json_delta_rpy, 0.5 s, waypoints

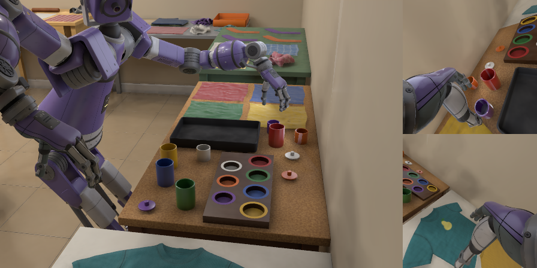R 228 -637 1119, 0 0 -100, 100 0 0, 96, tips 15 -12 123, 21 106 124, 4 106 125, -13 107 122. L 618 255 923, 0 0 -100, -81 58 0, 72, tips 15 -3 125, 24 -90 126, 6 -91 125, -10 -40 66. Base. Camera 613 -1281 1541, -16 88 -44, 99 17 -2

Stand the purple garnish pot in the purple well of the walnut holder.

{"right": {"position": {"x": -0.2, "y": -0.3, "z": 0.3}, "rotation": {"roll": -0.1, "pitch": 0.0, "yaw": -0.1}}, "left": {"position": {"x": 0.0, "y": 0.0, "z": -30.0}, "rotation": {"roll": 0.2, "pitch": 0.0, "yaw": 1.8}, "grip": 0.68, "thumb": {"thumb_x": 0.0, "thumb_y": -2.4, "thumb_z": 0.0}, "index": {"index_x": 0.0, "index_y": 2.1, "index_z": 0.0}, "middle": {"middle_x": 0.0, "middle_y": 3.5, "middle_z": 0.0}, "ring": {"ring_x": 0.0, "ring_y": 0.0, "ring_z": -2.0}}, "base": {"forward": 0.0, "left": -0.1, "turn_left": 0.0}}
